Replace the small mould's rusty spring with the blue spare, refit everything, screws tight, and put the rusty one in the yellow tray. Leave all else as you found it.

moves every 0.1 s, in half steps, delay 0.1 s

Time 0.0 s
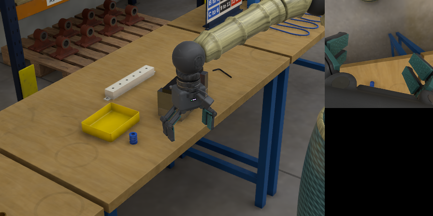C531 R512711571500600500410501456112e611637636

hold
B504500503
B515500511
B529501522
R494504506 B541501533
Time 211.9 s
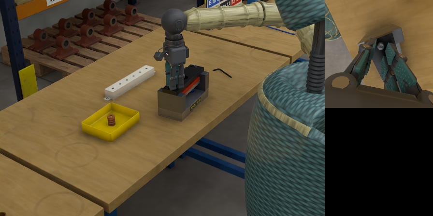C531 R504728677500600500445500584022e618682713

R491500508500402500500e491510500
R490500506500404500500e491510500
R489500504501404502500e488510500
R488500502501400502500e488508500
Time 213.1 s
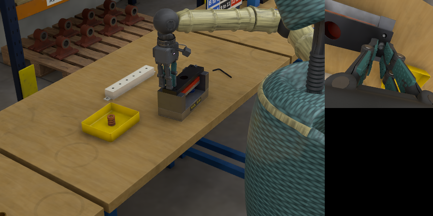C531 R497728677500600500443500418012e611688713

R509500509500598500500e514494501
R512500505500604500500e514496501
R514500504500604500500e516490500
R513500502500602500500e513488499
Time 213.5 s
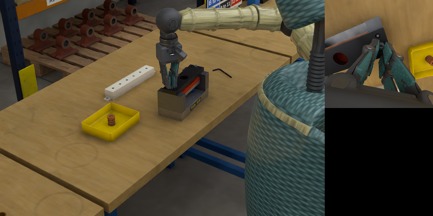C531 R500728679500600500402500481012e614686713

R512500498500600500500e513488499
R511500496499598498500e509490500
R510500494499598498500e506488499
R509500492500598500500e506490499
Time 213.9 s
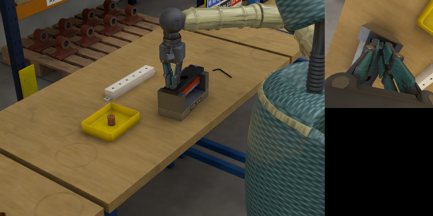C531 R503728678500600500416500553012e617684713

R507500492500598500500e506488499
R506500490499598498500e502490499
R503498489499598498500e502488499
R500498488500596500500e499488498
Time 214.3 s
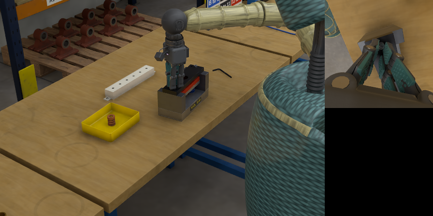C531 R504728676500600500475500597012e618681713

R498498488500598500500
R496498489498598501500
R494498490500598500500e496484497
R494498490500598500500e492490498
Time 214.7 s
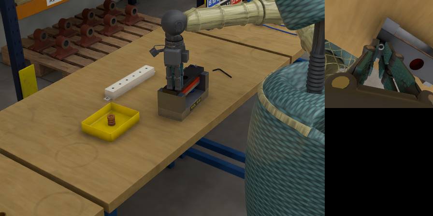C531 R504728674500600500547500588011e617678713

R492498491500598500500e492488498
R491500491500598500500e491482496
R489500492500598500500e491482496
R488500495500600500500e491484496
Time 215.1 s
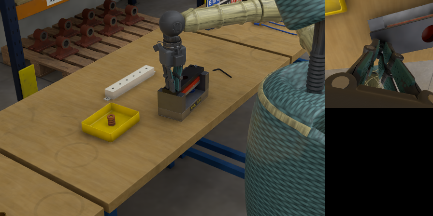C531 R502728672500600500595500532011e615675712

R487498498500602500500e491484496
R487498501500602500500e491484496
R489498501500582500500e494486497
R494498501501542502500
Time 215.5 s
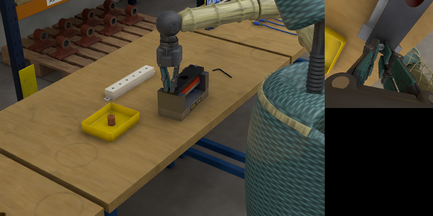C531 R499728672500600500592499462011e613671711

hold
hold
hold
hold
R503498498500456500511
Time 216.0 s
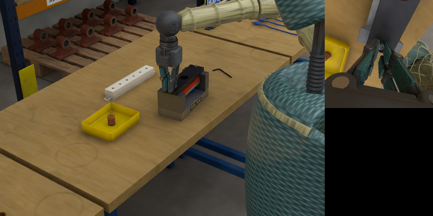C531 R499728672500600500590500457011e613671711

R510498497502412499500e506512503
R512498498502398499500e507520505
R512502500500398500500e510522506
R511502503500400500500e512518505
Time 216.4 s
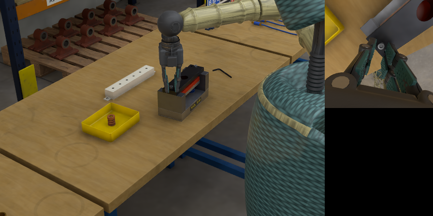C531 R501728672500600500596500527022e615675712

R512500505500400500500e511514503
R511500508500400500500e511516503
R508500509500402500500e511514503
R505500509500404500500e506516503
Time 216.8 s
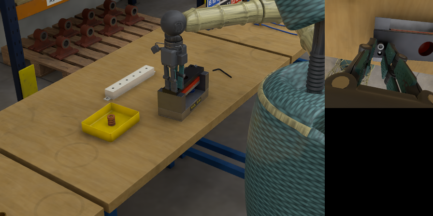C531 R504728674500600500551500586022e618678713

R503498510500404500500e504516503
R501500511500402500500e504516503
R500500512500402500500e501514502
R497500511500402500500e498510501
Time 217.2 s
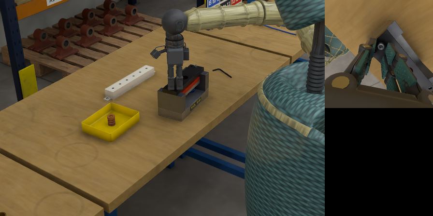C531 R504728676500600500480500598022e618681713

R494500510500402500500e497514502
R491500509501402502500e494514501
R491500509501404502500e496508500
R491500505502404499500e491508500
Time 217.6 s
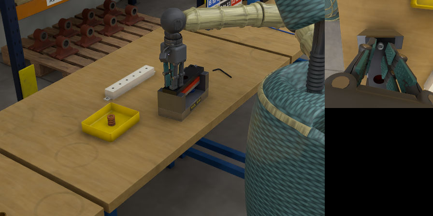C531 R503728678500600500419500558022e617684713

R489498504502402499500e487512501
R487500501500400500500e487514501
R486500499500398500500e487512501
R487500498500398500500e486506499
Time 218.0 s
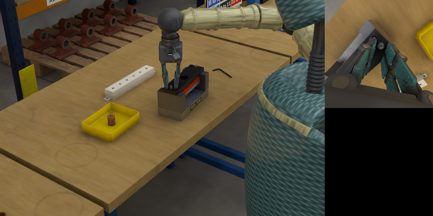C531 R500728679500600500401500486022e614686713

R488500495500398500500e486508499
R491500491500398500500e488508500
R490498490501398502500e488508500
R492500491501424502478e493506499
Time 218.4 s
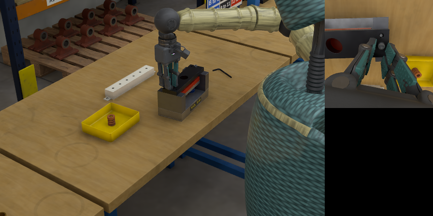C531 R498728678500600500440500420022e611688713

R500500500500502500500
R507500508500572500500e507496501
R509498509500600500500e510496501
R510500506500604500500e512490500
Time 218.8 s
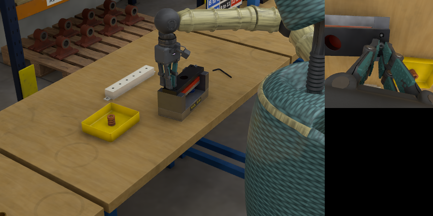C531 R498728678500600500417500444011e613688713

R512498505500604500500e513488499
R513498502499602498500e513488499
R512498498499600498500e512490500
R511498496500598500500e512490500
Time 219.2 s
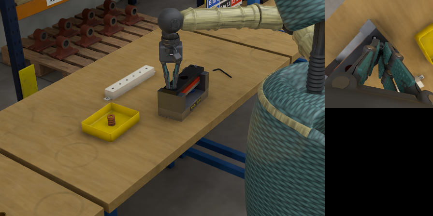C531 R501728679500600500402500519010e616685713

R510498494500598500500e509490500
R509498492499598498500e506488499
R507498492499598498500e506486499
R506498490500598500500e503488498
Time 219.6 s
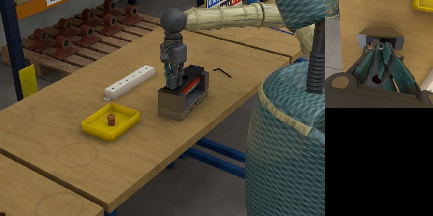C531 R504728678500600500441500581010e618683713

R503498489500598500500e502490499
R500498488500598500500e499486498
R498498488500598500500e499484498
R496498489500598500500e496486497
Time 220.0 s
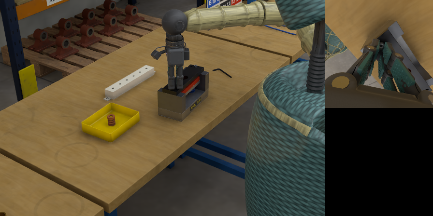C531 R504728675500600500511500599010e618680713

R494498490500598500500e496484497
R492498491500598500500e494482497
R491498491500598500500e492484498
R489498492500598500500e492486498
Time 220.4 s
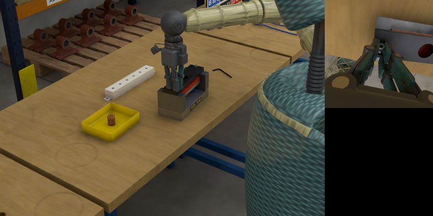C531 R503728672500600500576499565010e616677712

R488498495500600500500e491482496
R486498496500602500500e491482496
R486498499501602502500e491482496
R486498503501602502500e491484496
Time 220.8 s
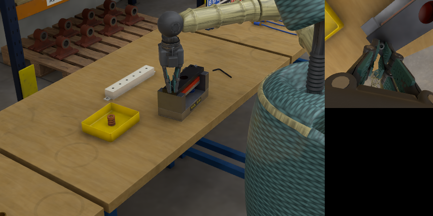C531 R500729672500600500600500494010e614673711

R489498504500582500500e494486497
R495498503500542500500e496490497
hold
hold
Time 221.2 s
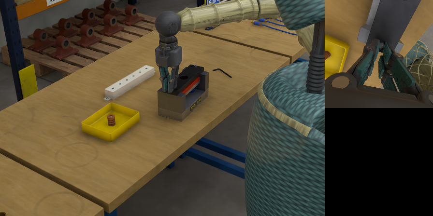C531 R499729672500600500590500457010e613671711

R504498500501458502511
R511498499501414502500e509516504
R512498498502400499500e507520505
R512500500502400499500e509518504
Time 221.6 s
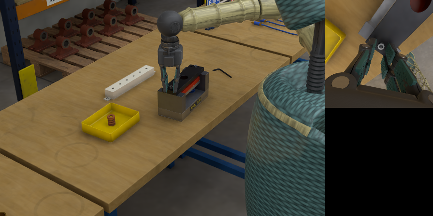C531 R501728672500600500600500506022e614674712

R511500503500400500500e512520505
R512498505500400500500e512520505
R511500508500400500500
R507500508500400500500
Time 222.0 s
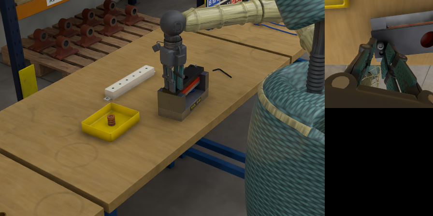C531 R503728673500600500568500574022e617677712

R505500509500400500500e506518503
R503500510500400500500e506518503
R501502511500416500478e504514503
R501498502500486500500e500502500
